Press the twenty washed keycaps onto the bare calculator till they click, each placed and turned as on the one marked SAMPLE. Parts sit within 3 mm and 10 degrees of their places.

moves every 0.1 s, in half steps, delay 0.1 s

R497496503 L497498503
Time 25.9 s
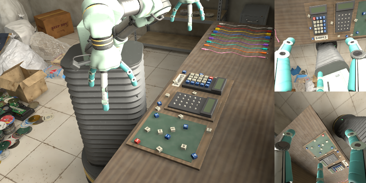C535 R472610408500600500508500600142t500418647i571541647m429541647e510562466 L552604531500600500492500400142t500582647i571459647m429459647e526561595

B500498495
B501494483
B501488467
B501482452
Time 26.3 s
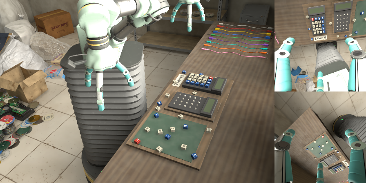C535 R462609405500600500514500599142t500418647i571541647m429541647e505562460 L551604522500600500486500401142t500582647i571459647m429459647e528561588

B501477441
B501475433
R496500499 B501474429
B501474430
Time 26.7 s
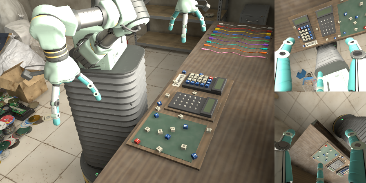C535 R434610392500600500531500595142t500418647i571541647m429541647e485562439 L542604492500600500469500405142t500582647i571459647m429459647e531561561

B501476436
B501480446
B501485460
B500491475
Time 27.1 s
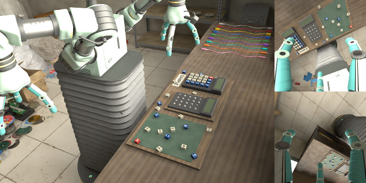C535 R407610387500600500546500589142t500418647i571541647m429541647e465562426 L529604469500600500454501411142t500582647i571459647m429459647e530561538

hold
hold
hold
hold
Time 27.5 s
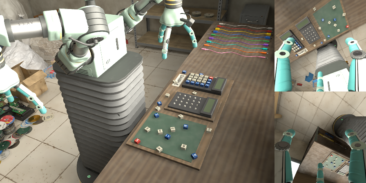C535 R405609388500600500548500588142t500418647i571541647m429541647e463562425 L528603468500600500452500412142t500582647i571459647m429459647e530561536

hold
hold
hold
hold
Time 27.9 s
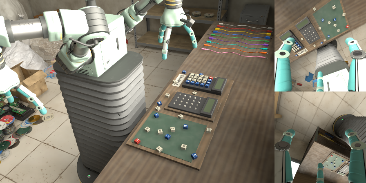C535 R404610387500600500548500588142t500418647i571541647m429541647e462562424 L527604466500600500452500412142t500582647i571459647m429459647e530561536

hold
R500496504 E504500
E523500
E554501
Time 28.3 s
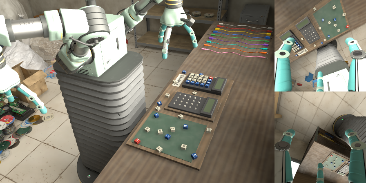C535 R404610388500600500548500588142t500418647i571541647m429541647e462562424 L528604467500600500452500412142t500582647i571459647m429459647e530561536

E588502
L498498504 E611502
E617502
L499498504 E604502
